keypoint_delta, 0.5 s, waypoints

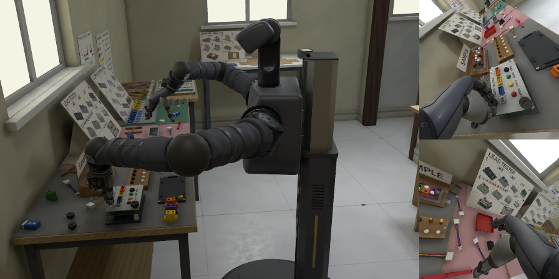R -221 486 1577, 0 100 0, -92 0 40, 96, tips 15 -12 123, 21 106 124, 4 106 125, -13 107 122, -28 104 102. L -326 580 1085, 0 100 0, 35 0 -94, 18, tips 16 -31 124, 23 -64 126, 6 -62 125, -10 -43 56, -22 -42 51. Base. Camera 659, -1 35 94, 100 4 0

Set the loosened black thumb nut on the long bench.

R500500500501499501501500500 L494478498481500513519500487t501492498i499507498m500502499r499501501l500500500 B500500500
